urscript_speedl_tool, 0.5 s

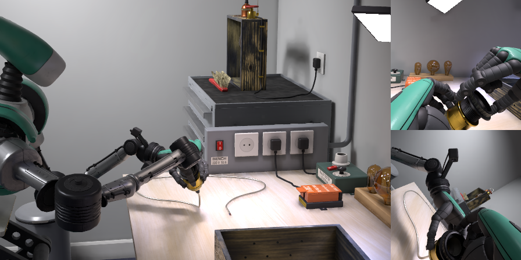R -17 532 1700, 24 80 55, -23 -51 83, 44, tips 15 7 124, 15 87 125, 7 43 74, -10 40 66, -22 40 59. L -9 565 1730, 39 57 -72, -90 39 -18, 40, tips 15 -19 125, 21 -73 125, 4 -75 125, -12 -68 122, -28 -70 109. Camera 1455, 0 24 97, 100 0 0

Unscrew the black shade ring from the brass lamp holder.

speedl(in_tool([0.000, 0.000, -0.002, 0.00, 0.01, 0.78]), a=5) # right
rq_move(140) # right
set_thumb([0.000, 0.000, 0.000]) # right
set_index([0.000, 0.000, 0.000]) # right
set_middle([0.000, 0.000, 0.000]) # right
set_ring([0.000, 0.000, 0.000]) # right
set_little([0.000, 0.000, 0.000]) # right
speedl(in_tool([0.000, 0.000, 0.000, 0.00, 0.00, 0.00]), a=5) # left
rq_move(189) # left
set_thumb([0.000, 0.000, 0.000]) # left
set_index([0.000, 0.000, 0.000]) # left
set_middle([0.000, 0.000, 0.000]) # left
set_ring([0.000, 0.000, 0.000]) # left
set_little([0.000, 0.000, 0.000]) # left
